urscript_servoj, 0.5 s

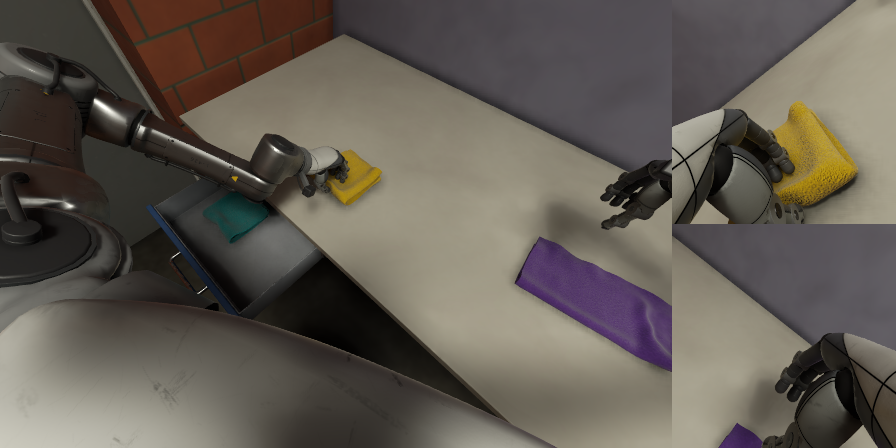R joints 71 87 -74 117 -118 57 -108, 571 -325 1016, 3 10 -99, 98 -20 1, 46, tips 14 20 134, 25 82 135, 6 82 135, -11 82 131. L joints 57 69 -99 117 -6 -36 96, 575 218 843, 16 -8 -98, -89 41 -18, 31, tips 15 -28 134, 25 -75 136, 6 -75 135, -11 -74 132. Torso joints 747. Base. Head 22 58. Camera 119 25 1431, 49 20 -85, 37 -93 0
servoj([1.2465, 1.5240, -1.2892, 2.0499, -2.0604, 0.9955, -1.8826]) # right
rq_move(143) # right
set_thumb([0.014, 0.020, 0.134]) # right
set_index([0.025, 0.082, 0.135]) # right
set_middle([0.006, 0.082, 0.135]) # right
set_ring([-0.011, 0.082, 0.131]) # right
servoj([0.9867, 1.2095, -1.7290, 2.0502, -0.1064, -0.6242, 1.6754]) # left
rq_move(178) # left
set_thumb([0.015, -0.028, 0.134]) # left
set_index([0.025, -0.075, 0.136]) # left
set_middle([0.006, -0.075, 0.135]) # left
set_ring([-0.011, -0.074, 0.132]) # left
set_torso([0.747])
set_base([0.000, 0.000, 0.0000])
set_head([0.3836, 1.0115])

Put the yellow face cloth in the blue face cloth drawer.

rq_move(144) # right
set_thumb([0.013, 0.021, 0.134]) # right
servoj([0.9926, 1.2012, -1.7306, 2.0423, -0.0956, -0.6233, 1.6709]) # left
rq_move(240) # left
set_thumb([0.016, -0.034, 0.135]) # left
set_index([0.025, -0.066, 0.136]) # left
set_middle([0.007, -0.067, 0.135]) # left
set_ring([-0.011, -0.067, 0.131]) # left
